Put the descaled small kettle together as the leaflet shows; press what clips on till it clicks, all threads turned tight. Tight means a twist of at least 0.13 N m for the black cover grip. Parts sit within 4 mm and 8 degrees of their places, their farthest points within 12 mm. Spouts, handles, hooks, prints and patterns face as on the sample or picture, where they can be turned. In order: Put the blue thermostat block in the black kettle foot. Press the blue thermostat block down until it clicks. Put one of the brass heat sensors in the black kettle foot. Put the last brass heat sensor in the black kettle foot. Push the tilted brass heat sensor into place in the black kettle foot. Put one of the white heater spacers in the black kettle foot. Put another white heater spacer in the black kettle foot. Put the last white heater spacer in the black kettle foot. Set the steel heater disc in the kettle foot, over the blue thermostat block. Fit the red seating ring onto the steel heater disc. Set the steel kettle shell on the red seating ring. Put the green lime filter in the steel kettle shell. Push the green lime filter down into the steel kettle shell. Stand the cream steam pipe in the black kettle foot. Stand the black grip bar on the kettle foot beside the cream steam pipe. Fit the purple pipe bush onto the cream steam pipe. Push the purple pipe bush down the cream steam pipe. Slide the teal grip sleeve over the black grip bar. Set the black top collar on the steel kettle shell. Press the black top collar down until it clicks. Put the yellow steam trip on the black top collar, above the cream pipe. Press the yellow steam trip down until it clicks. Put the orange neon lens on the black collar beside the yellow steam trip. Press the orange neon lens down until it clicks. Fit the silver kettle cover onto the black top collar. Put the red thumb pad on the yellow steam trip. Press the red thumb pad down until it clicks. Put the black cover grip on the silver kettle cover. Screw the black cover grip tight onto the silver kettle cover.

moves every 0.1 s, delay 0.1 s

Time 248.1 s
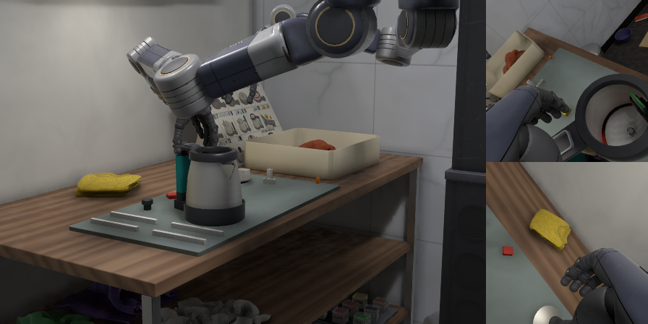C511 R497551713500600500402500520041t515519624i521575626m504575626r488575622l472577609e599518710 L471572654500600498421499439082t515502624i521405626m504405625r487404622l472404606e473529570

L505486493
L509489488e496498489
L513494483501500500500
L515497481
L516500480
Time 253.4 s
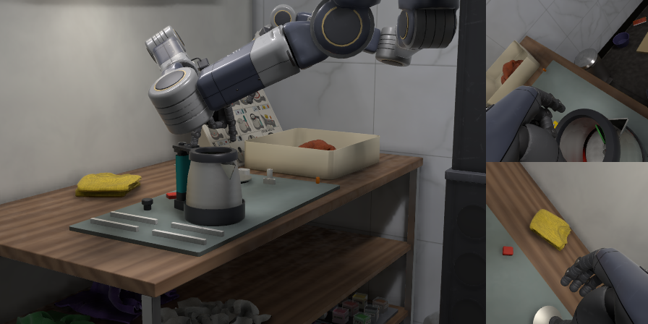C511 R497551713500600500402500520041t515519624i521575626m504575626r488575622l472577609e599518710 L483565642500600500422500437055t515500625i515405626m506456575r490460566l479461559e472534555

L508498536500490500500t500490500i500512500
L510502547500487500500t500487500i500512500
L511504551500485500500t500487500i500512500
L512505552501485501500t500489500i500511500e508492538
L512506552501485501500t500497500i500505500e511491538
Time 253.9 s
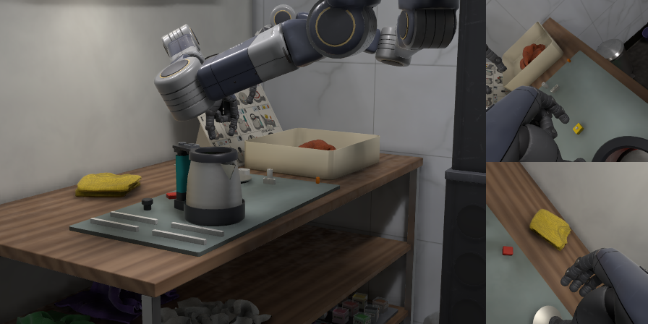C511 R497551713500600500402500520041t515519624i521575626m504575626r488575622l472577609e599518710 L488566667500600499439499421028t515483624i515424625m506456575r490460566l479461559e474530573

L510513547501486501500t500499500i500503500e514496536
L509525542501487500500t500498500e517502532
L507537531501490500500t500496499i500506499m500500499
L504547517501494501500t501487497i501515497m500500497r500500497l500500498
L501552506t500495499i500504499m500500499r500500499l500501500
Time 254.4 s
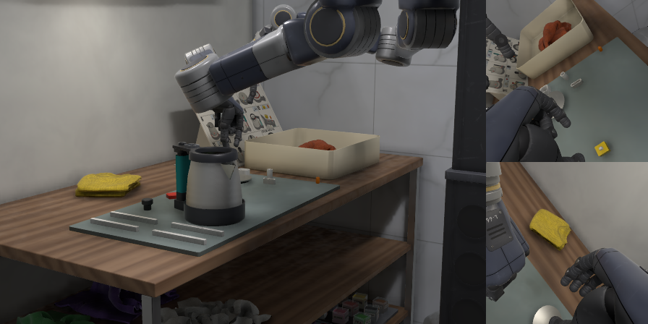C511 R497551713500600500402500520041t515519624i521575626m504575626r488575622l472577609e599518710 L492582687500600499456499410017t515477624i516433624m506457573r490460565l479461559e483532588

L500552500t499502501i499495501m500500501r500500501l500500501
L500542498t499506502
L501529498r500500501
L501515498e504502503
L500505498i500499500
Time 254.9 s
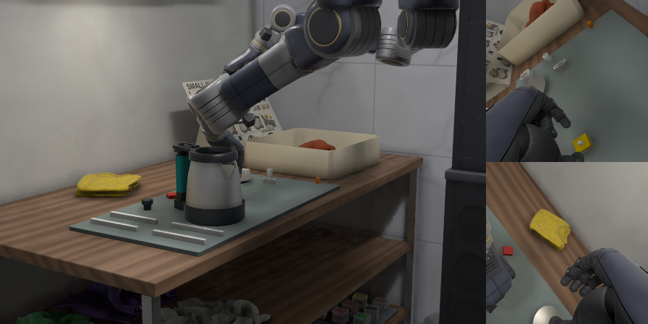C511 R497551713500600500402500520041t515519624i521575626m504575626r488575622l472577609e599518710 L493602687499600500456499410021t515479625i515428625m506457574r490460566l479461560e488540589

hold
hold
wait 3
L501498498
hold
hold
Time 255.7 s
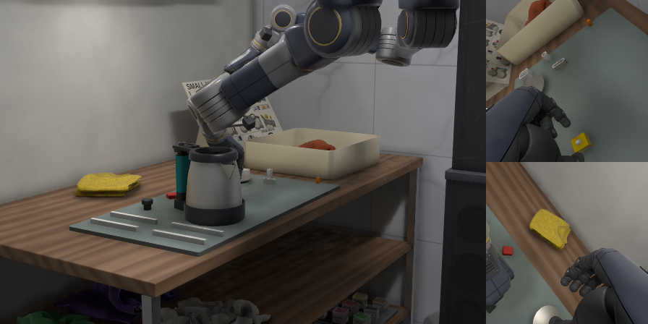C511 R497551713500600500402500520041t515519624i521575626m504575626r488575622l472577609e599518710 L492602687499600500456499410022t515479625i515427625m506457574r490460566l479461560e488540589

Lt500498500i500501500
L500502499t500495499i500503499
L500506499t502483496i502515497m500500498r500500498l500500498
L501509498t500496499i500503499m500500501r500500499l501500500
L501510498t501486497i501513497m500500498r500500498l501500498
L500509498t499506502i499495502m500500501r500500501l500500501
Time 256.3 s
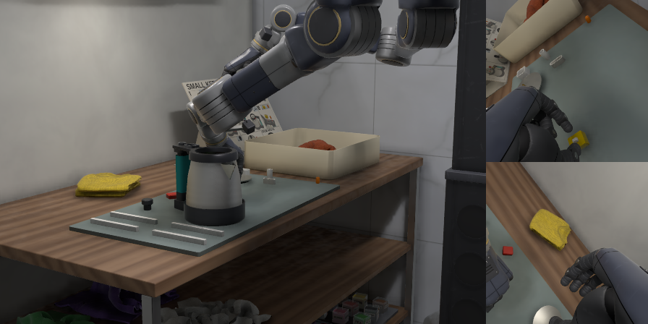C511 R497551713500600500402500520041t515519624i521575626m504575626r488575622l472577609e599518710 L492605687499600500457499410006t515468623i516436624m506457573r490460565l479461559e490541590

L500507498500500499500t500496499i500505499m500500499r500500499l500500499
L500505498t499511502i499492502m500500502r500500501l500500501
Lt499509501i499495501r500500501
Lt500509502
Lt501502501
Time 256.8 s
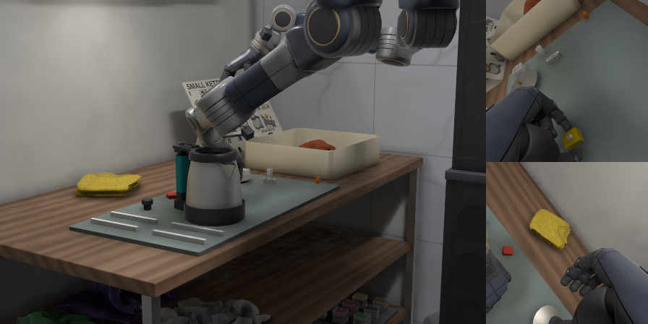C511 R497551713500600500402500520041t515519624i521575626m504575626r488575622l472577609e599518710 L492608687500600500456500410017t514476624i515432625m506457575r490460566l479461559e491542590

Lt501494500i500504500
Lt500492500i500505500
Lt500493500i500505500
Lt500495500i501505500
Lt500495500i501505500
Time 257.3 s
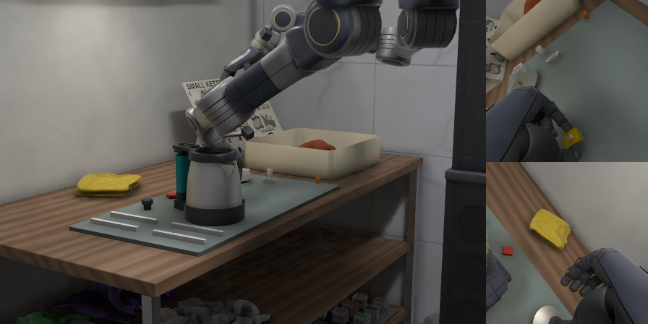C511 R497551713500600500402500520041t515519624i521575626m504575626r488575622l472577609e599518710 L492608687500600500457500410007t515469625i515437626m506457575r490460566l479461559e491542590

Lt500498499i500501499
Lt500493498i500506498m500500499r500500499l500500499
L501499498t501487496i502512496m500500497r500500497l500500497
L501498498t501484495i502516495l501500497
L501492498m500500497r500500497
L500483499t502484495m500500497r500500497l501499498
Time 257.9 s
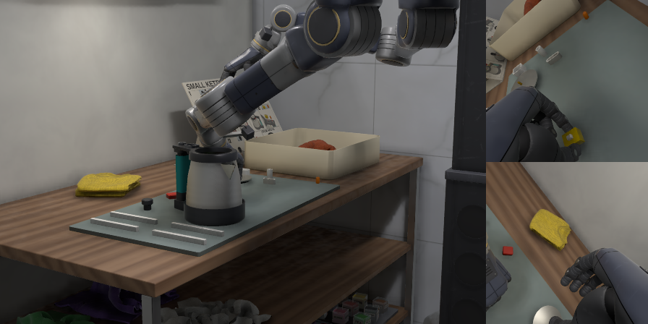C511 R497551713500600500402500520041t515519624i521575626m504575626r488575622l472577609e599518710 L492607687500600500456500410004t515467624i515439625m506456572r490460563l479461557e490541590

L500470499m500500497l501500498
L501459498m500500497r500500497l500500498
L500452497m500500497l500500498e485481497
L498451495500501500500m500500497r500499497l500500498e485479497
L493453488500504500500e486481495
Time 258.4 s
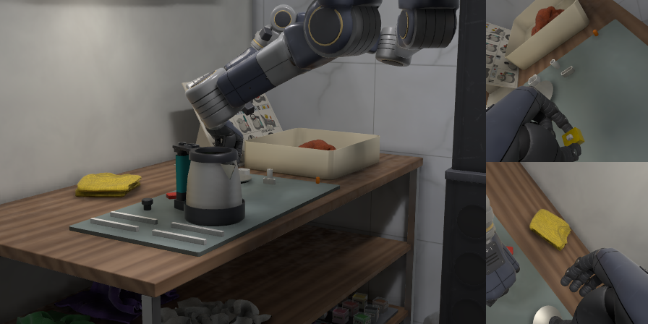C511 R497551713500600500402500520041t515519624i521575626m504575626r488575622l472577609e599518710 L492588687500600500456500410004t515467624i515439625m507456567r490460559l479460554e483534587

L488456481500507500500m500500497r500499498l500499498e486483491
L481464473500510500500
L477473467500513499500
L473480463500515499500m500499498r499499499l500499499
L472485461499515500500
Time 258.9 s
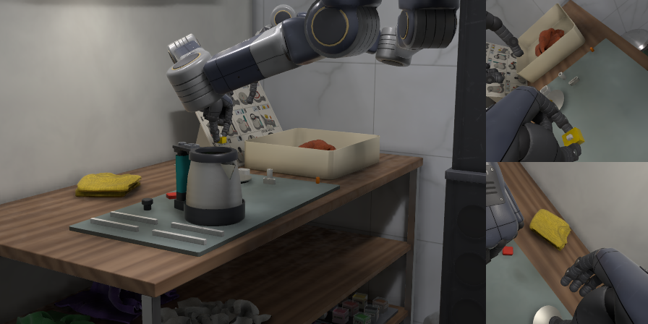C511 R497551713500600500402500520041t515519624i521575626m504575626r488575622l472577609e599518710 L482568674500600500441500419004t515467624i515439625m507456564r490459557l478459551e476528578

L473488461499515500500e491491485
L475489465500514500500r500499499e492490487
L482496475500510500500
L491502485499505500500
L497503493499502500500
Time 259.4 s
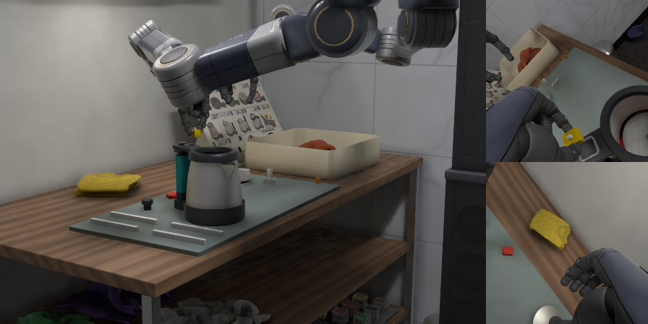C511 R497551713500600500402500520041t515519624i521575626m504575626r488575622l472577609e599518710 L470564657500600500424500435005t515467624i515439625m507455563r490457556l478458551e472525572

hold
hold
hold
L501503499500500499500
L500507499
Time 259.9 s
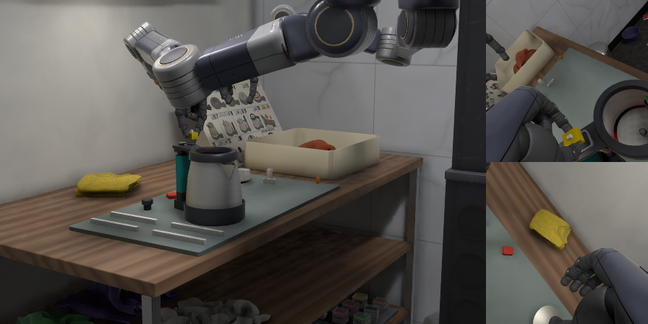C511 R497551713500600500402500520041t515519624i521575626m504575626r488575622l472577609e599518710 L469564657500600500423500436005t515467624i515439625m507455563r490457556l478458551e472526572

L500509499
L501509499
L501505498
hold
hold
